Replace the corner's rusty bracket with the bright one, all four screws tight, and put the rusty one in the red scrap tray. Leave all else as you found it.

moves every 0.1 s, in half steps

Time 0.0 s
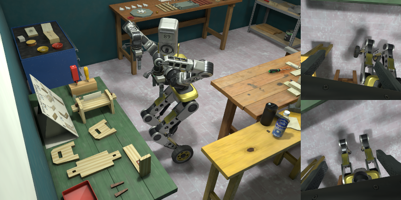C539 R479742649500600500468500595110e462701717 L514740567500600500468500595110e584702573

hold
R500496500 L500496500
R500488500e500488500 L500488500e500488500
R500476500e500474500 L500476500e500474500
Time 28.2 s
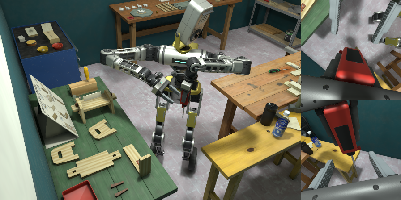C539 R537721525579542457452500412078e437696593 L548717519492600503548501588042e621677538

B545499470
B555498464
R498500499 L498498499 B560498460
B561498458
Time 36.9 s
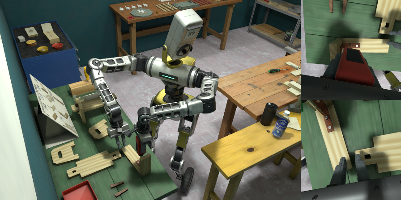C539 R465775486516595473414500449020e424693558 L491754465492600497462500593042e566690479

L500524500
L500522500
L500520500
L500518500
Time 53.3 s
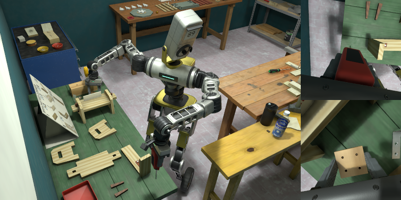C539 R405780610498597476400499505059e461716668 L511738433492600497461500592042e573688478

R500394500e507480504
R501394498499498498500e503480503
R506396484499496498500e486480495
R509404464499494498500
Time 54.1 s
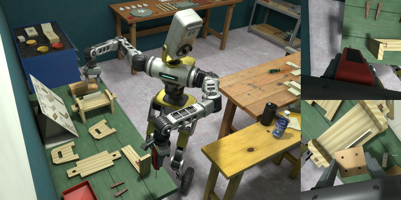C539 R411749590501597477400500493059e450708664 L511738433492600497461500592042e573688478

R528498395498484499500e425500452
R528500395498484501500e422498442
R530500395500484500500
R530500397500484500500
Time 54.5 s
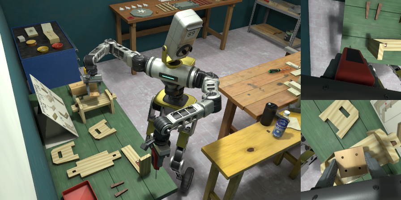C539 R417749567505597477402500482059e433707651 L511738433492600497461500592042e573688478

R529500397498484501500
R526500396498484501500
R528498395498484501500
R528498395500484500500
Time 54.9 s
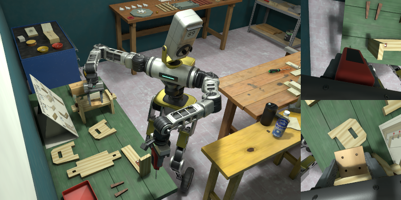C539 R423749545507597477405500470059e419707632 L510738433492600497461500592042e573688478

R529498397500484500500
R529500397498484501500
R529500397498484501500
R529502397498484501500e485498390
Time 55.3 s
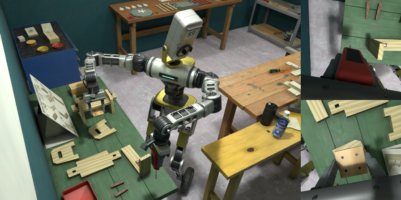C539 R429749523510597478409500459059e411708608 L510738433492600497461500592042e573688478

R529512399498486501500e493498394
R526526404498486501500e503506404
R519548425500488500500e507518426
R513566447500492500500e508524450
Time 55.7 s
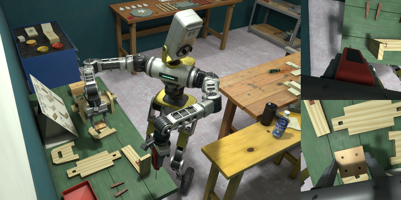C539 R434756505512597480413501450059e412710587 L511738433492600497461500592042e573688478

R507580471498496501500e505524474
R503588487498498501500
R499590498
R501590502
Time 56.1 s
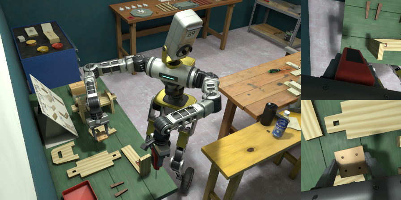C539 R435775502512597479414500449059e413716583 L511738433492600497461500592042e573688478

R501590502
R500584500
R498552501
hold
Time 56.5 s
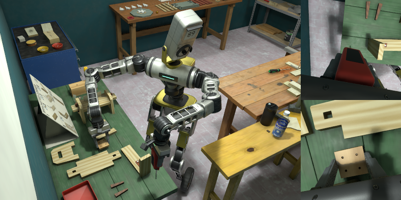C539 R435789502512597479414500449059e414722583 L510738433492600497461500592042e573688478

hold
R501498502
R500502500
R500510500
R502518501
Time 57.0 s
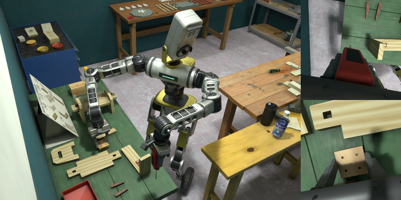C539 R435790502512597479414500449059e414722583 L511738433492600497461500592042e573688478

R501518502
R500514500500500500519
hold
hold
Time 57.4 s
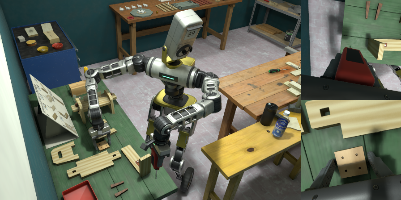C539 R435793502512597479414500449078e414724582 L511738433492600497461500592042e573688478

hold
hold
hold
R500472500
R503446497500500500460e496474499
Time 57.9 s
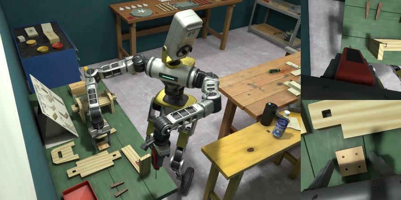C539 R435789501512597479414500449078e414723582 L510738433492600497461500592042e573688478

R525444485500498500460
R552460472499498498460
R575474455498496499475
R588484448498496499500
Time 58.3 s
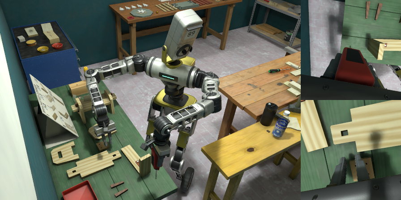C539 R447781495514597478415500447020e415720576 L511738433492600497461500592042e573688478

R593490444498496499500
R592488442496498499500e534498425
R592488442495498497500
R595488444497496497500
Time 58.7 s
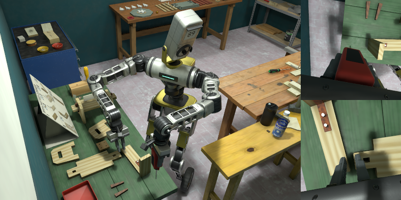C539 R467779482515596477416500446020e422721560 L511738433492600497461500592042e573688478

R595490444497496497500
R591494445496496499500
R579510454496498499500
R561524465498498499500
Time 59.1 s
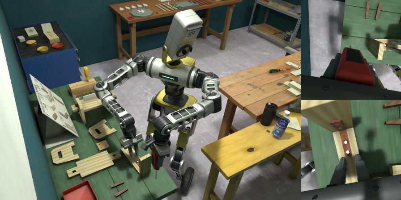C539 R485779472517595475417500444020e434722546 L511738433492600497461500592042e573688478

R534520481
R511508493
hold
hold
